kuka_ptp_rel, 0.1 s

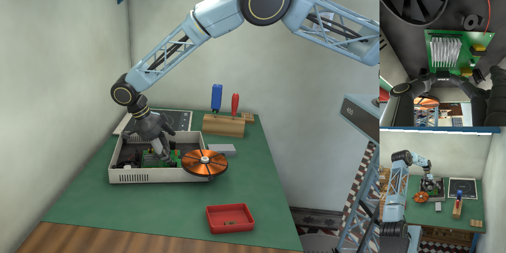R joints -6 65 -18 70 8 73 75, 766 -79 54, -44 -11 -89, 12 -99 6, 30, tips 0 -28 176, 30 111 167, 0 26 178, -30 116 164. Torso joints 563. Base. Camera 685 741 557, 0 -90 -43, -100 -2 4

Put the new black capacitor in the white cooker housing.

PTP_REL {A1 0.35, A2 0.28, A3 0.14, A4 -0.44, A5 0.27, A6 0.64, A7 0.02}
GRIP(15.1)
